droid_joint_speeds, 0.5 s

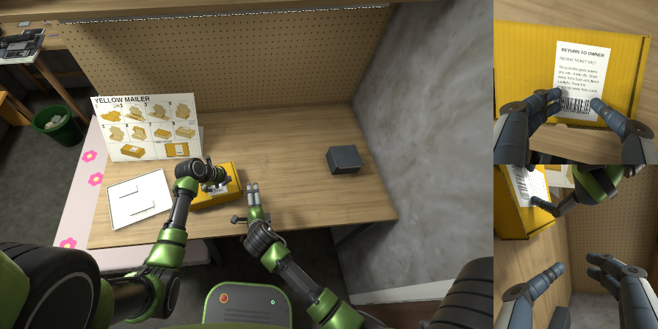R joints -46 -15 99 -29 -54 47, 475 12 173, 97 17 -17, 16 6 98, 30, tips 0 -24 146, 12 23 147, -12 23 147. L joints -2 1 88 36 -67 101, 526 159 86, 16 7 -98, 36 -93 -1, 40, tips 0 29 146, 12 -28 147, -12 -28 146. Torso joints 784. Base. Camera 99 5 974, 52 4 -86, 7 -100 0

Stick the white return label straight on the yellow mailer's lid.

[0.00, 0.01, -0.01, 0.00, 0.00, 0.00, 0.76, 0.000, 0.000, 0.000, 0.000, 0.000, 0.000, 0.000, 0.000, 0.000, -0.01, -0.01, 0.01, 0.00, 0.01, 0.01, 0.67, 0.000, 0.000, 0.000, 0.000, 0.000, 0.000, 0.000, 0.000, 0.000, 0.000, 0.000, 0.000, 0.000]
